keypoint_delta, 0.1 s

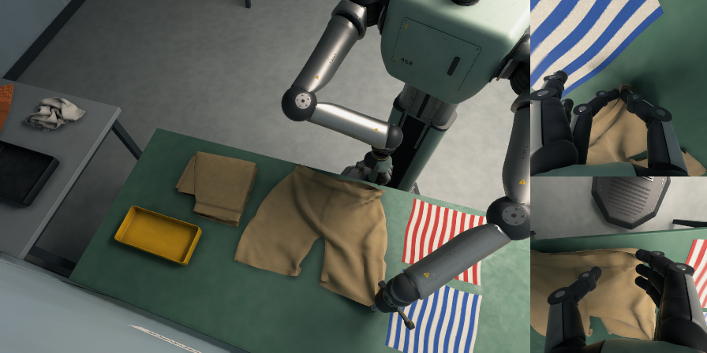R 284 1167 608, -1 100 0, 94 1 -33, 50, tips 0 -34 145, 23 33 147, 0 33 146, -23 32 146. L 266 1227 162, 1 100 0, -91 1 -42, 0, tips 0 11 145, 23 -78 145, 0 -5 146, -23 -78 145. Base. Camera 1280, -9 88 47, 100 10 0

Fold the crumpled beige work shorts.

R511509494496499502505499499t500500500i500499500m500500500r500500500 L505500491498501500499501498t500472484i500500500m500539471r500500500 B500500500
